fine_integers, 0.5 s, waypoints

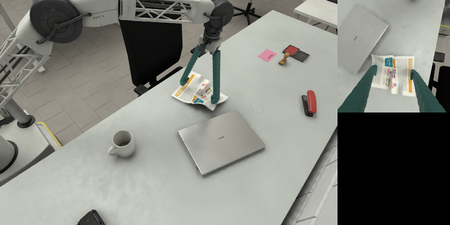R 566 937 799, 0 0 -100, -99 -10 0, 168. Camera 943 306 1535, -41 45 -79, 70 71 4
56551,93743,79943,23295,-21050,28,16833

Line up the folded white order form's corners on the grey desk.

56579,93686,77068,23313,-21057,19,16833
